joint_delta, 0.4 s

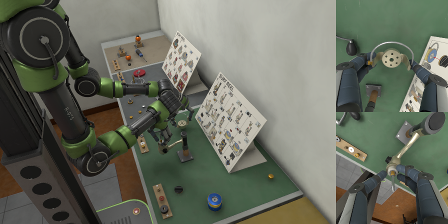R joints -28 -4 97 39 -100 83, 357 -3 933, 0 0 -100, 64 -77 0, 21, tips 0 -20 145, 12 18 147, -12 18 147. L joints -7 0 78 -9 -38 -167, 518 177 842, 0 0 -100, 100 2 0, 69, tips 0 44 145, 12 -42 147, -12 -42 147. Torso joints 810. Base. Camera 217 -796 1725, 18 76 -62, 94 -31 -10

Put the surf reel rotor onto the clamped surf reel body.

R500502582513437555508t500496500i500505500m500504500 L499488555507456491485t500492499i500509499m500508499 B500500500
